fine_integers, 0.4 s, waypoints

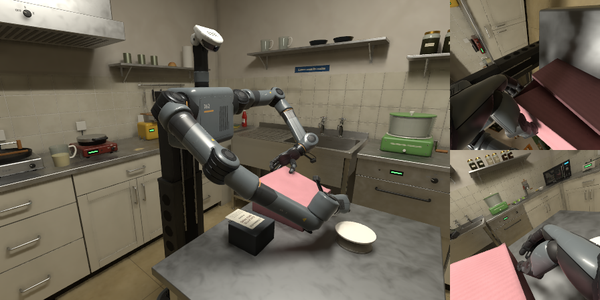R 571 142 68, -51 70 -50, 81 59 1, 13, tips 16 32 124, 25 61 125, 6 61 125, -14 62 121. L 351 202 127, 18 -91 -37, 95 6 31, 60, tips 16 -8 124, 27 -83 124, 6 -85 124, -16 -85 121. Base. Camera 727 -779 512, -56 78 -26, 81 58 -1
57146,14171,6840,-9663,-19185,-5638,1251,1649,3227,12378,2478,6117,12491,560,6140,12459,-1388,6159,12091,35084,20158,12657,15282,13116,-6744,5985,1642,-790,12374,2691,-8349,12437,560,-8500,12427,-1601,-8506,12090,0,0,0

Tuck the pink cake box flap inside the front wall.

57158,14162,6815,-9664,-19178,-5638,1270,1664,3184,12389,2524,6110,12488,560,6148,12464,-1432,6148,12094,33219,20535,13412,15109,15314,-8749,5986,1658,-830,12336,2690,-8449,12437,560,-8519,12430,-1558,-8529,12090,0,0,5
